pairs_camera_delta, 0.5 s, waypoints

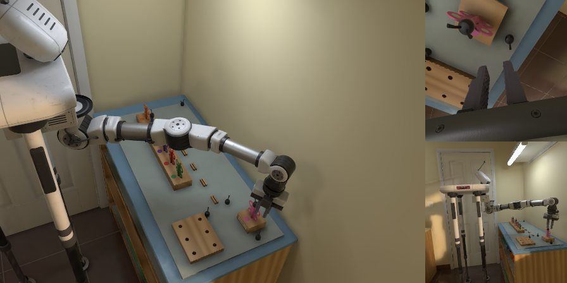R 167 243 1209, -19 72 67, 90 40 -18, 20. Base. Camera 1117, 9 -75 -66

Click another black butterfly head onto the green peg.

position x=+4 y=+71 z=+50 rotation rx=+0.1 ry=+0.6 rz=-0.3 | base forward=+0 left=+0 turn_left=+0.0
